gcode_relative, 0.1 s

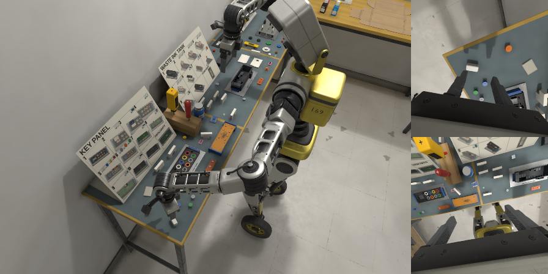R 340 33 1220, 0 0 -100, 0 -100 0, 110. L 312 622 936, 0 -1 -100, 82 -57 1, 54. Base. Camera 6 977 1960, 26 -56 -78, -90 -44 2

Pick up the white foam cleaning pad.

T2 G91 G1 X-2.0 Y6.5 Z-0.8 A-0.2 B-0.1 C1.1 S53.8
